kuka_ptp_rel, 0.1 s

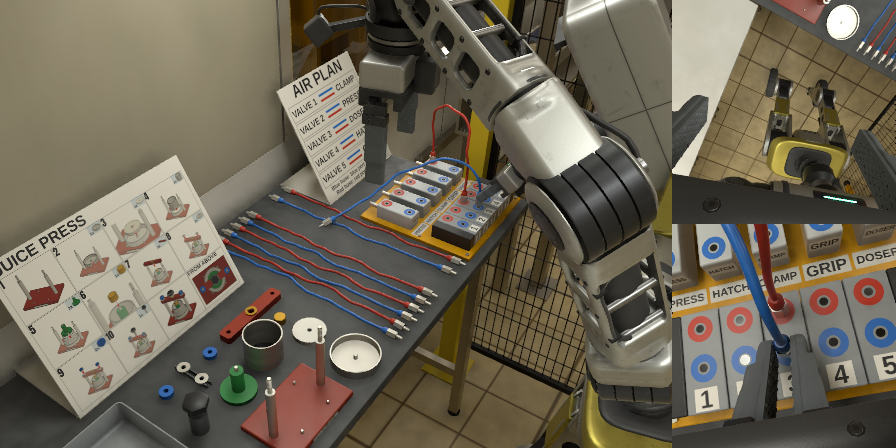R joints 93 117 -119 127 -135 38 -136, 317 -480 84, 59 -15 -79, -24 -97 0, 11. L joints 162 23 -127 68 149 -115 36, 360 182 563, 0 0 -100, 0 -100 0, 110. Torso joints 467. Base. Camera 183 828 952, 28 -75 -60, -93 -36 0

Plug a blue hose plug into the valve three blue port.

R: PTP_REL {A1 -0.02, A2 0.01, A3 0.05, A4 0.02, A5 0.03, A6 0.03, A7 -0.01}
R: GRIP(0.0)
L: PTP_REL {A1 0.00, A2 -0.01, A3 0.00, A4 -0.05, A5 0.00, A6 -0.03, A7 -0.02}
